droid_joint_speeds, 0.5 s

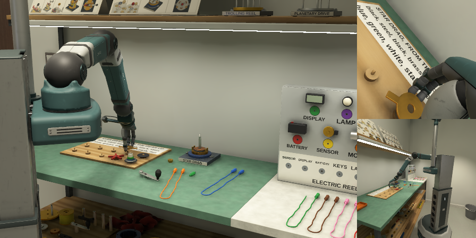R joints -65 74 73 -5 5, 333 622 867, -4 4 -100, 48 88 1, 42, tips 15 17 125, 24 74 126, 6 74 125. Torso joints 810. Base. Camera 19 -1325 1462, 26 94 -23, 96 -27 0

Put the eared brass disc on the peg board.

[0.00, 0.04, -0.02, -0.03, 0.00, 0.72, 0.000, 0.000, 0.000, 0.000, 0.000, 0.000, 0.000, 0.000, 0.000, 0.000, 0.000, 0.000, 0.000]
